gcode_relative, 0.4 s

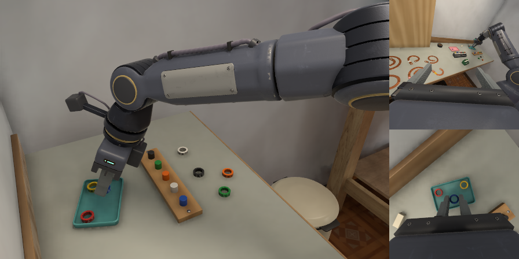R 277 -834 809, 12 -37 -92, -95 -32 0, 23. L 417 26 1030, 17 -93 -32, -92 -26 28, 110. Camera 628 -498 1224, -77 -34 -54, -40 92 0

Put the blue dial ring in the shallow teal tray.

T1 G91 G1 X-0.6 Y-1.5 Z-0.9 A0.0 B0.0 C0.0 S14.5
T2 G91 G1 X0.0 Y-0.1 Z0.0
